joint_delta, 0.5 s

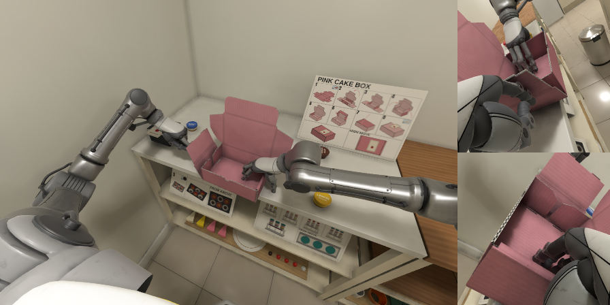R joints 72 33 -86 106 63 -38 15, 556 105 875, 2 4 -100, 16 99 5, 104, tips 9 -8 133, 25 113 135, 8 113 135, -11 113 132. L joints 17 54 8 102 96 -97 -53, 533 437 938, 2 -9 -100, -23 97 -9, 0, tips 27 -85 102, 31 -117 131, 6 -44 70, -11 -41 63. Torso joints 730. Base. Head 25 43. Camera 129 36 1434, 66 30 -69, 42 -91 0

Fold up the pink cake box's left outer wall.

R508491487489527488486486t500502500i500500500m501481502r500500500 L502500499498500499500501t500499500i500499500m500501500r500500500 B500500500 E499500
